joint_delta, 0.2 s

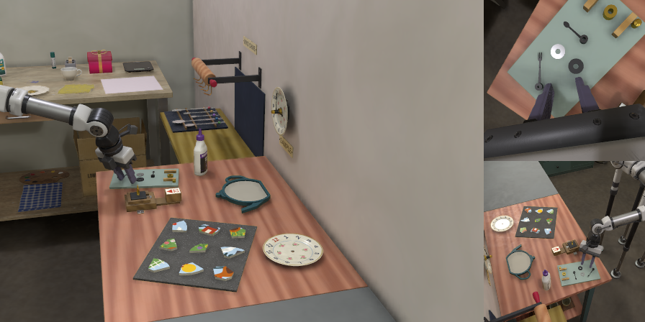R joints -102 85 109 113 124 63 -67, 609 371 23, 29 28 -92, 71 -71 1, 37. Torso joints 626. Base. Camera 549 -1207 744, 24 89 -39, 97 -26 1

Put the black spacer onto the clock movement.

R500503497502496502501500 B500500500
